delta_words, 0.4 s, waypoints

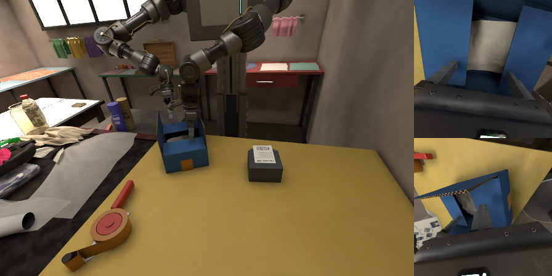R -210 415 850, 7 88 -47, -12 47 87, 0. L -114 452 756, -13 99 -1, -14 0 99, 110. Base. Camera 1366, -4 54 84, 100 8 0

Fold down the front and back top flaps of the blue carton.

R left 6 up 53 away 3 tipaway 4 ccw 1 tipright 3 open 21 L down 4 near 1 tipaway 0 open 1 B500500500
